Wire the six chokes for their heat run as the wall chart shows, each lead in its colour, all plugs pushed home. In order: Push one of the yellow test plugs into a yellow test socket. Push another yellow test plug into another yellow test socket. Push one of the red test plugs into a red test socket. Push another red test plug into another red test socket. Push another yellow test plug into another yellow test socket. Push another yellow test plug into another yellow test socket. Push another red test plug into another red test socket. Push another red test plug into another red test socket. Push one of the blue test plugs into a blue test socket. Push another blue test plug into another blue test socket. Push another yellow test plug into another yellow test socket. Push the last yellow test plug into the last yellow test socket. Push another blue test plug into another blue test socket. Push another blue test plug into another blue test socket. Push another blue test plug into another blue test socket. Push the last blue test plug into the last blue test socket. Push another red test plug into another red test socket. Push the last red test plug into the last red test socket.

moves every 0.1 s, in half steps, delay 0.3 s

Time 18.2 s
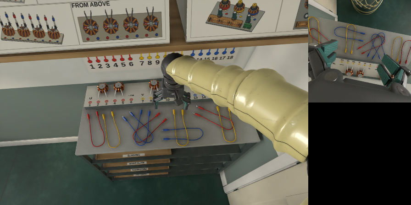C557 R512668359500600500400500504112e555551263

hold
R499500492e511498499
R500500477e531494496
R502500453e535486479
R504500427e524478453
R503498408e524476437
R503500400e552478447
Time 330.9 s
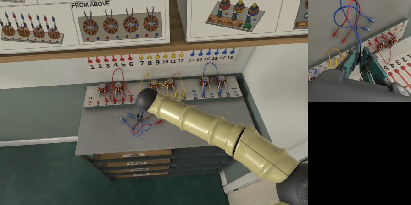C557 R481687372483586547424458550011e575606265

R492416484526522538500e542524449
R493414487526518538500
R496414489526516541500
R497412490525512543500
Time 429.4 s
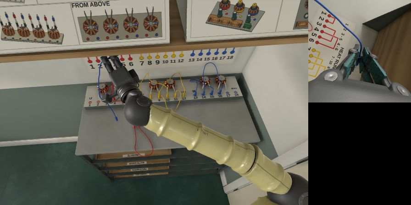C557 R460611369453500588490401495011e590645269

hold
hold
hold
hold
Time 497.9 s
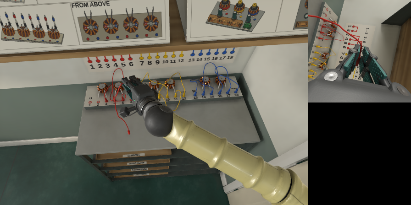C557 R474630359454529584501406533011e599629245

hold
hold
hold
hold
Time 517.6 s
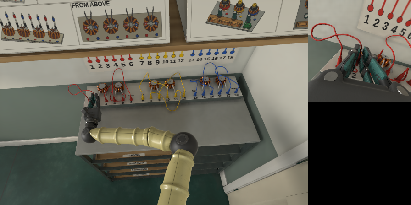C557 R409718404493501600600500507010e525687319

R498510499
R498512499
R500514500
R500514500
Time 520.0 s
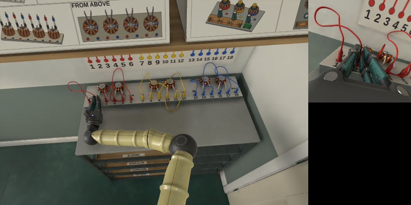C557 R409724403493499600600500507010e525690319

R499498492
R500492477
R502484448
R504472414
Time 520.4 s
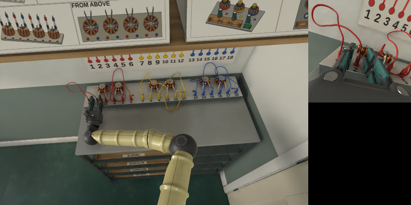C557 R409724403493499600600500507034e525690319

R506460390
R506450383
R506442383
R507430388
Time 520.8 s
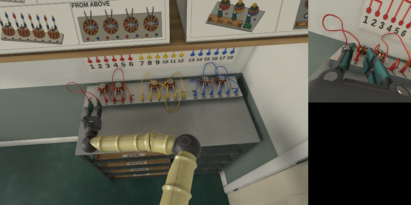C557 R410719389493500600600500507034e528689318

R506422403
R501418427
R502426456
R501446480
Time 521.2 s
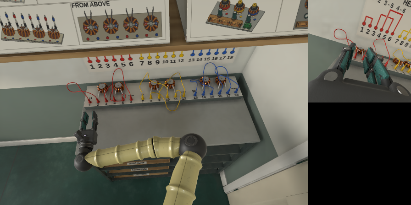C557 R412705365493500600600500507034e533685317

R499470494
R498486499
hold
hold
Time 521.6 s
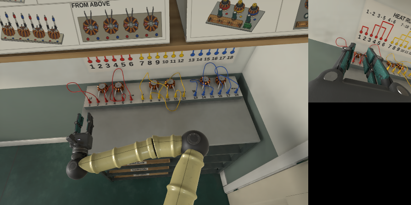C557 R412692357493500600600501507034e534678317

hold
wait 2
R500500500498500499500
hold
hold
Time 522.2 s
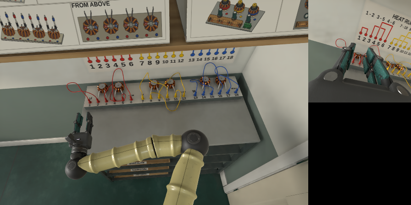C557 R412691356493499600600501507034e533677317

hold
hold
hold
hold
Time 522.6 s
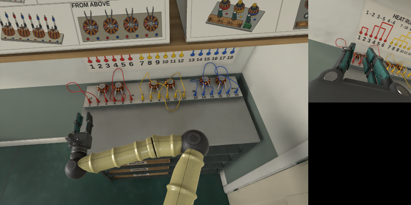C557 R412691356493500600600500507034e533676317

hold
hold
hold
hold
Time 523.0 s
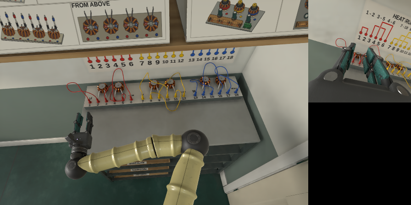C557 R412691357493500600600500507034e533676317

hold
hold
hold
hold
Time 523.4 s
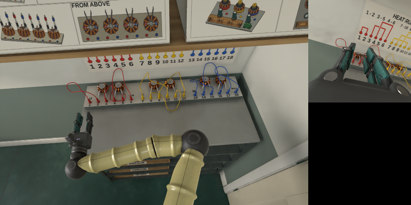C557 R412691357493500600600500507034e533676317

done
